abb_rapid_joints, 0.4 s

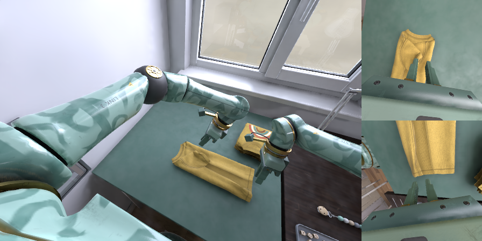R joints 82 27 -95 83 -119 106 -68, 445 -140 85, -37 0 -93, 93 -1 -37, 20. L joints 94 3 -116 64 132 -108 3, 500 95 96, -19 36 -91, 98 2 -20, 20. Torso joints 312. Base. Camera 148 35 598, 61 29 -73, 43 -90 0
T_ROB_R: MoveAbsJ [81.5,27.5,-95.1,82.7,-119.0,106.3,-68.5], vmax, fine, tool0;
T_ROB_R: g_MoveTo 20.3;
T_ROB_L: MoveAbsJ [93.8,3.2,-115.7,63.7,131.6,-107.8,3.1], vmax, fine, tool0;
T_ROB_L: g_MoveTo 19.9;
Set_torso [312.2];
Set_base [0.0,0.0,0.0];

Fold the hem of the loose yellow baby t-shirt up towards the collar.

T_ROB_R: MoveAbsJ [82.2,29.6,-94.3,87.1,-120.7,105.0,-65.5], vmax, fine, tool0;
T_ROB_L: MoveAbsJ [96.6,4.4,-116.8,69.1,130.8,-105.6,6.0], vmax, fine, tool0;
